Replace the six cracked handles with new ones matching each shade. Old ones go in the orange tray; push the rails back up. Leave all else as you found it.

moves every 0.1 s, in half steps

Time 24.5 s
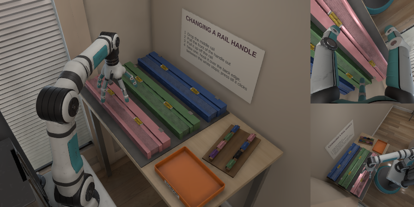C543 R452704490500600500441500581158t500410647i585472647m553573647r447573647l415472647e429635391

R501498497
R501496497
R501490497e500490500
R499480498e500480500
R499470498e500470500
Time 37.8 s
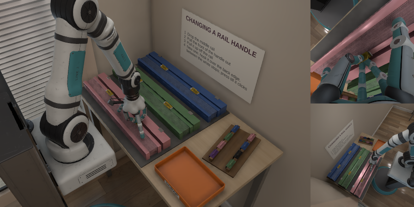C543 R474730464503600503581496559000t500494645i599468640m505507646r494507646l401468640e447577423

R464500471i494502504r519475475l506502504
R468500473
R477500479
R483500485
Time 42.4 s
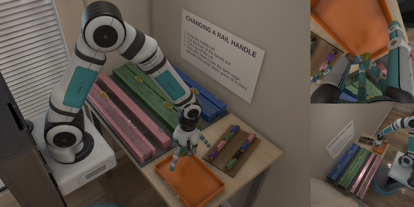C543 R527725415499600500441500580000t500494645i594470643m505507646r495507645l406469644e469580401

hold
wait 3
R497498499
hold
hold
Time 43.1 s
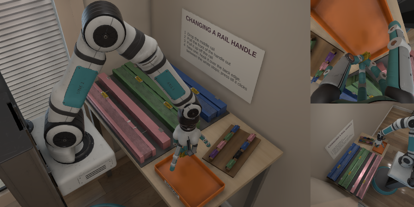C543 R527725415500600500441500581000t500494645i594470643m505507646r495507645l406469644e469580402

hold
R497524499t501529475r522476472
R497548499
R499552498
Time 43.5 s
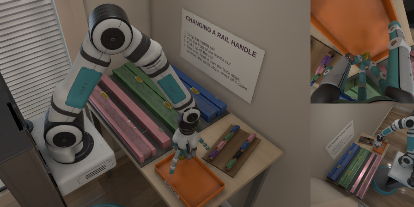C543 R527730416500600500441500581000t500494645i594470643m506507646r495507645l406469644e473582403

R499542498
R499528498
R497516499
R499506498t501529475m481476475
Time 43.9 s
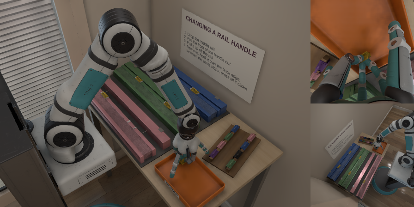C543 R527737416500600500441500581000t500494645i594470643m506507646r495507645l406469644e478586404

Rt501529475
Rt501529475
Rt501529475
Rt501523483m485481483r517481481
Rt500508495m495493495r507493494
Rt500499500m500501500r500501500
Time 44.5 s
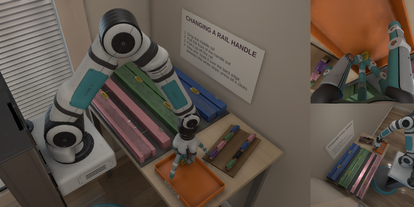C543 R527737416500600500441500581001t500493645i594470643m506507646r495508646l406469644e478586404

hold
Rt500500499m500500499r500500499
Rt500500499m500500499r500500499
Rt500498499m501501499r499501499
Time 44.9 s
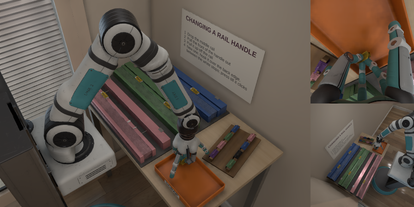C543 R527737416500600500441500581005t500491646i594470643m507509646r493509646l406469644e478586404

Rr500501500
hold
Rt500498500i503499498m500501500l497499498
Rt500498501i510497493m500501501r500501500l490497493
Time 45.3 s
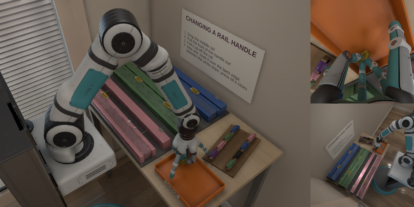C543 R527737416500600500441500581008t500489645i595469643m508510646r493510646l405469643e478586404

Rt500497502i514495490r499501501l489497493
Ri514495490m500501501l489496492
Ri510497492m500501500l490497492
Rt500499500l495498495
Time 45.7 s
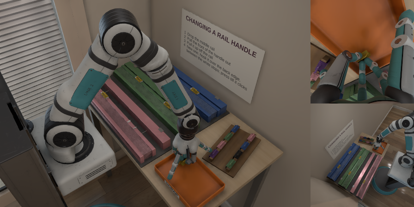C543 R527737416500600500441500581012t500486647i610464632m508511647r492512647l393465634e478586404

Ri503499497
R497494499t500499500i503499497m501501500r499501500l496499497
R497476499t500495500m503504500r497504500
R502456499t500492500i503499497m505506500r495507500
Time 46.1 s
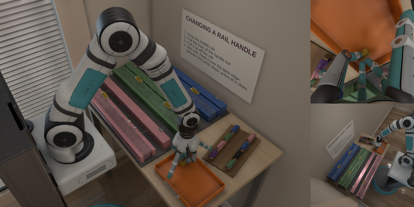C543 R527734416500600500441500581017t500483647i610464632m510513646r490513647l392465633e477585404

R519446504501498502500t500491500m505507500r495507500
R541446511501496502500i503499497l496499496
R563454519501494502500
R579460522501492502500
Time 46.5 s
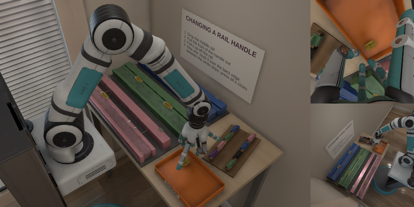C543 R537723419499600500438499579031t500476647i611464631m514519646r486519647l391465632e473583403

R587470524501490502500l498499498
R591478526503490501500
R590484527503492501500
R590486527503492501500l496499496
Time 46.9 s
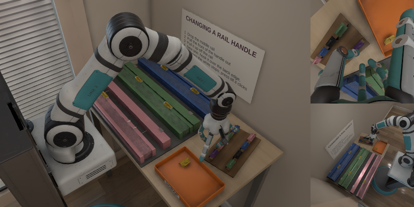C543 R557719425497600501433497574032t500475647i611464631m514519646r486519647l391465633e482589405

R591490526502492499500
R591496526502492499500
R591500526503492501500
R590502527503492501500l496498496
